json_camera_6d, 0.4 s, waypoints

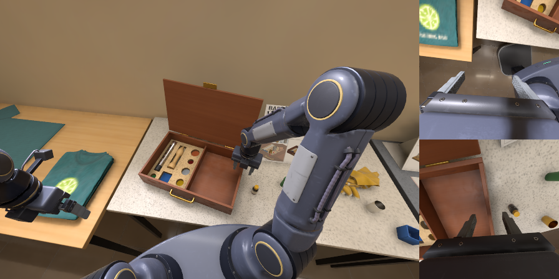R 146 132 725, -1 64 77, 92 32 -25, 59. L -392 194 443, 0 64 77, 99 8 -7, 110. Base. Head -14 50. Camera 765, 0 -64 -77
{"right": {"position": [0.146, 0.132, 0.725], "rotation": [0.403, -0.698, 0.592, 0.915, 0.317, -0.249], "gripper": 0.059}, "left": {"position": [-0.392, 0.194, 0.443], "rotation": [0.107, -0.762, 0.639, 0.994, 0.083, -0.068], "gripper": 0.110}, "base": [0.000, 0.000, 0.000], "head": [-0.243, 0.873]}

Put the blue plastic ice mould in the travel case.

{"right": {"position": [0.252, 0.161, 0.699], "rotation": [0.416, -0.697, 0.584, 0.909, 0.322, -0.264], "gripper": 0.062}, "left": {"position": [-0.391, 0.194, 0.442], "rotation": [0.107, -0.762, 0.639, 0.994, 0.084, -0.067], "gripper": 0.110}, "base": [0.000, 0.000, 0.000], "head": [-0.242, 0.873]}
